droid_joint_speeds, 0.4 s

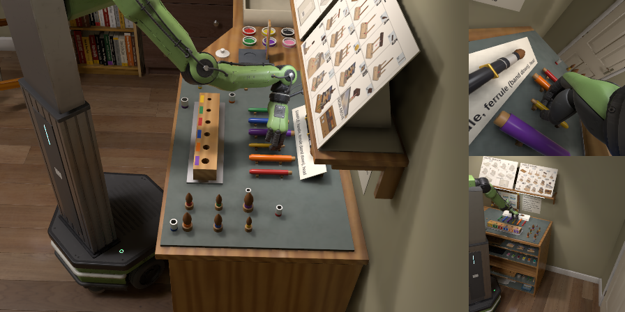R joints 18 36 55 -103 109, 343 -551 851, -17 7 -98, -68 -73 7, 7, tips 15 35 124, 23 58 125, 7 57 125, -10 40 63. Torso joints 826. Base. Camera -595 -1321 1972, 50 51 -70, 74 -68 4

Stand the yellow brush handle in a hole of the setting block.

[-0.02, 0.02, 0.09, -0.08, 0.00, 1.00, 0.000, 0.000, 0.000, 0.001, -0.003, -0.001, 0.000, 0.000, 0.000, 0.000, 0.001, -0.008, 0.000, 0.000, 0.000, 0.000]
